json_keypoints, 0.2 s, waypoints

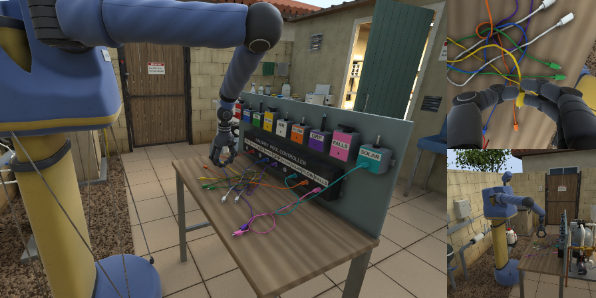R 630 -86 94, 0 2 -100, -97 -26 0, 3, tips 0 -16 158, 15 7 161, -15 13 161. Base. Camera 278 -1075 550, 31 89 -33, 94 -33 2
{"arm": {"points": [630.3, -87.8, 214.4, 641.3, -82.8, 94.4, 618.8, -88.7, 94.4], "thumb": [0.0, -15.6, 157.8], "index": [15.2, 6.9, 160.5], "middle": [-15.2, 13.4, 160.6]}, "base": [0.0, 0.0, 0.000]}

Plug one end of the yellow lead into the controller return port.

{"arm": {"points": [655.5, -123.9, 225.1, 665.3, -122.7, 105.0, 645.3, -122.8, 105.1], "thumb": [0.0, 4.0, 145.8], "index": [15.2, -10.7, 149.5], "middle": [-15.2, -4.6, 150.5]}}
